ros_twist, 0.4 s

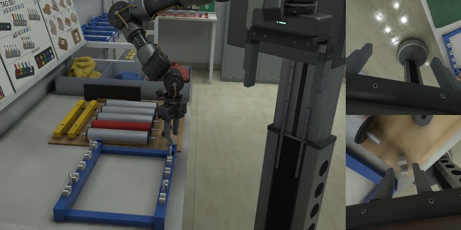R 198 -343 61, 0 0 -100, -99 -11 0, 34. L 564 288 491, 0 0 -100, 0 -100 0, 110. Base. Camera 1097 598 691, -64 -66 -39, -73 68 3

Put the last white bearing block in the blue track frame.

right_twist: {linear: {x: -0.001, y: -0.001, z: -0.044}, angular: {x: 0.00, y: 0.00, z: 0.00}}
right_gripper: {position: 0.034}
left_twist: {linear: {x: 0.000, y: 0.000, z: 0.000}, angular: {x: 0.00, y: 0.00, z: 0.00}}
left_gripper: {position: 0.110}
cmd_vel: {linear: {x: 0.000, y: 0.000}, angular: {z: 0.000}}
